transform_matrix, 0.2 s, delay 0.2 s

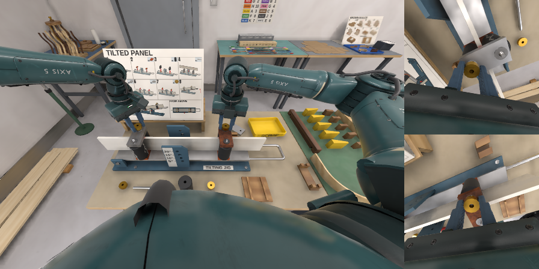R 436 -202 180, 0 0 -100, -41 -91 0, 28. L 525 126 180, 1 0 -100, -58 82 0, 28. Base. Head -15 49. Camera 105 -20 550, 64 -17 -75, -26 -97 0
right matrix: 0.912 -0.410 0.000 0.436 -0.410 -0.912 0.004 -0.202 -0.002 -0.004 -1.000 0.180; gripper: 0.028
left matrix: -0.816 -0.578 0.005 0.525 -0.578 0.816 0.003 0.126 -0.006 0.000 -1.000 0.180; gripper: 0.028
base: 0.000 0.000 0.000
head: -0.260 0.851

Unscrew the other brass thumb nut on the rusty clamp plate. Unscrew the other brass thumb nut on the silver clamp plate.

right matrix: 0.862 0.507 0.009 0.436 0.507 -0.862 0.004 -0.202 0.010 0.001 -1.000 0.180; gripper: 0.018
left matrix: -0.007 -1.000 0.002 0.525 -1.000 0.007 -0.004 0.125 0.004 -0.002 -1.000 0.180; gripper: 0.018
